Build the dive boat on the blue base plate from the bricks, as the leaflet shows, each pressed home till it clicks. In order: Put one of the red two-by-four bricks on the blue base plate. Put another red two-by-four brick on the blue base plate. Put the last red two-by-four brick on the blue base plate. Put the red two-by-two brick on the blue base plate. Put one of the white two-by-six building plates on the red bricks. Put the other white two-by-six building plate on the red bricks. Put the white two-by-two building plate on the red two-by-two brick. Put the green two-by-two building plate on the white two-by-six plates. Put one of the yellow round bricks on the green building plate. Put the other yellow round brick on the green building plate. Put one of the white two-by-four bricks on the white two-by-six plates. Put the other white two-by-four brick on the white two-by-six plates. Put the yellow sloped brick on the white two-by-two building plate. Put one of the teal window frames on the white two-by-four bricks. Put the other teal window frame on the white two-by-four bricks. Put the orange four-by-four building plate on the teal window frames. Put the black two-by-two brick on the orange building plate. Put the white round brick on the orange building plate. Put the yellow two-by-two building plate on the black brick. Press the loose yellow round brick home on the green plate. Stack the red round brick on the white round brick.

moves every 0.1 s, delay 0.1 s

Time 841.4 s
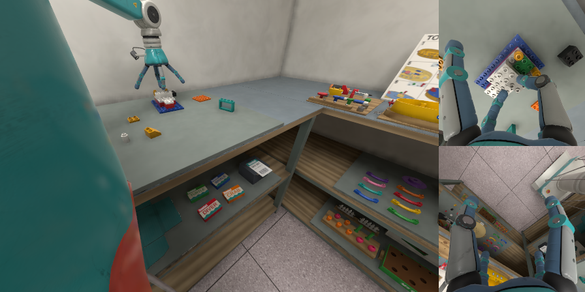C534 R630493216499600500438500578126t500427623i572500623m500572623r428500623e614460148 L443533404501600499447502585030t500522623i592500612m500479623r409500613e411459342 E552534

L519485475500510501500
L529493463500515501500
L536498456500520501500
L539500452500524501500
L539500451499526502500
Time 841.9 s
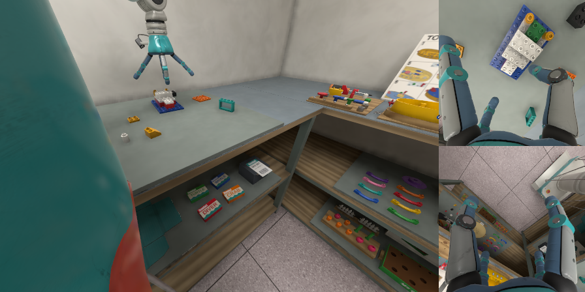C534 R630493216499600500438500578126t500427623i572500623m500572623r428500623e614460148 L455526389500600499468501595074t500544623i596500608m500457623r404500609e408450338 E552534

L539500451499527502500
L539500451500527502500
L539500451500527501500
L539501451500527501500e517521515
L539500451500526502500
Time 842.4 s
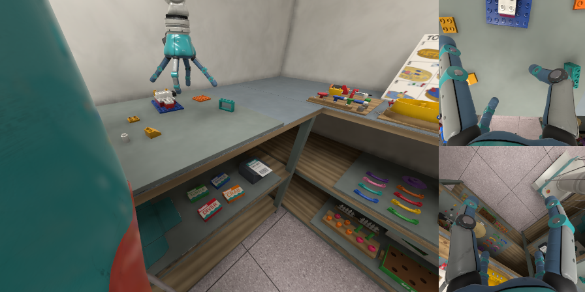C534 R630493216499600500438500578126t500427623i572500623m500572623r428500623e614460148 L478526360496600500522501598074t500544623i596500609m500456623r404500609e413457343 E552534

L539500452500523502500
L535500456500519501500
L529500463500514500500
L519500474500509500500
L511500484500505500500
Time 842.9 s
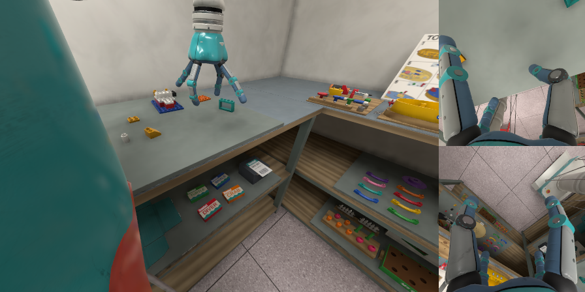C534 R630493216499600500438500578126t500427623i572500623m500572623r428500623e614460148 L495526339494600503554500584074t500544623i596500609m500456623r404500609e426469350 E552534

L505499492
L502499497500501500500
hold
hold
L499498500
